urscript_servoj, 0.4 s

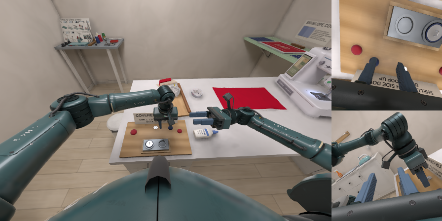R joints 29 60 -48 102 -23 58 -79, 398 -134 214, -1 100 1, 94 1 -35, 47. L joints 75 8 -91 77 -104 83 -110, 468 -20 75, 0 0 -100, 0 100 0, 43. Torso joints 388. Base. Camera 110 -4 557, 70 -3 -71, -5 -100 0
servoj([0.5126, 1.0470, -0.8390, 1.7826, -0.4062, 1.0069, -1.3820]) # right
rq_move(146) # right
servoj([1.3063, 0.1432, -1.5931, 1.3521, -1.8150, 1.4551, -1.9205]) # left
rq_move(156) # left
set_torso([0.388])
set_base([0.000, 0.000, 0.0000])

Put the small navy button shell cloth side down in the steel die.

servoj([0.5120, 1.0468, -0.8388, 1.7816, -0.4056, 1.0078, -1.3832]) # right
servoj([1.2803, -0.0112, -1.6019, 1.0739, -1.8204, 1.4027, -2.0370]) # left
set_base([0.000, 0.000, -0.0002])
